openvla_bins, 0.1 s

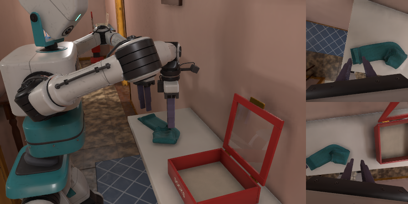R 65 73 933, 4 92 40, -1 40 -92, 28. L -35 25 1227, 9 94 32, 57 21 -79, 41. Base. Camera 566, -4 -92 -39

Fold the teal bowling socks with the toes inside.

128 128 128 128 128 128 55 129 133 130 128 126 127 82 128 128 128
